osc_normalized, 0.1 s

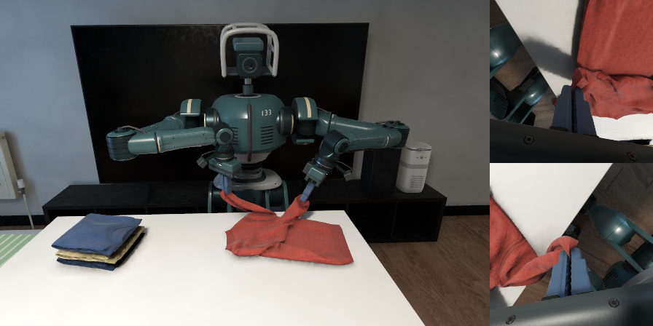R 238 -87 940, -13 2 -99, -67 -74 7, 3. L 306 172 936, -8 -39 -92, 88 -46 12, 3. Base. Camera 1196 -48 1373, -94 3 -33, 3 100 -1

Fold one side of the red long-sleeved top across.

[0.000, 0.000, 0.000, 0.000, 0.000, 0.000, 0.98, 0.001, -0.016, 0.032, -0.029, 0.005, 0.086, 0.98, 0.000, 0.000, 0.000]
